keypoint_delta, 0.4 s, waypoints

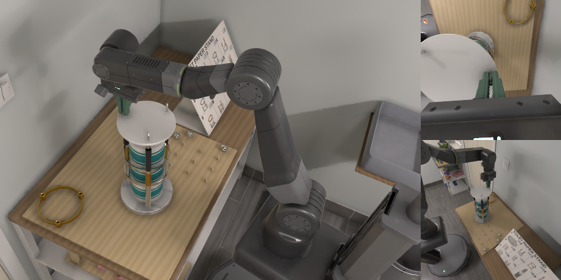R -148 913 852, 0 100 0, -92 0 40, 5. Base. Camera 2066, 9 76 64, 99 -11 0

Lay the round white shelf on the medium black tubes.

R500515501496501501506501497 B500500500
